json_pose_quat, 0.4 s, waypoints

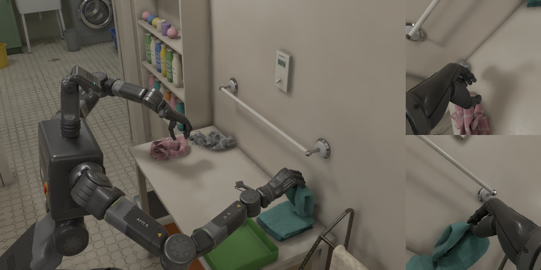R 741 -353 929, 84 10 -53, 52 6 85, 0, tips 10 37 124, 21 48 125, 4 54 127, -13 49 123, -28 49 109. L 524 192 894, 0 0 -100, -98 18 0, 36, tips 15 -21 124, 21 -72 125, 4 -73 125, -13 -73 122, -27 -75 110. Base. Camera -72 -1310 1841, 37 78 -50, 90 -44 -2
{"right": {"position": [0.741, -0.353, 0.929], "rotation": [0.323, 0.580, 0.654, 0.364], "gripper": 0.000, "thumb": [0.010, 0.037, 0.124], "index": [0.021, 0.048, 0.125], "middle": [0.004, 0.054, 0.127], "ring": [-0.013, 0.049, 0.123], "little": [-0.028, 0.049, 0.109]}, "left": {"position": [0.524, 0.192, 0.894], "rotation": [0.001, -0.642, 0.767, 0.002], "gripper": 0.036, "thumb": [0.015, -0.021, 0.124], "index": [0.021, -0.072, 0.125], "middle": [0.004, -0.073, 0.125], "ring": [-0.013, -0.073, 0.122], "little": [-0.027, -0.075, 0.110]}, "base": [0.000, 0.000, 0.000]}

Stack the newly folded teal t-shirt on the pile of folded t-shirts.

{"right": {"position": [0.656, -0.360, 0.850], "rotation": [0.214, 0.629, 0.708, 0.239], "thumb": [0.019, 0.071, 0.109], "index": [0.019, 0.030, 0.117], "middle": [0.004, 0.041, 0.120], "ring": [-0.012, 0.048, 0.122]}, "left": {"position": [0.524, 0.191, 0.893]}}
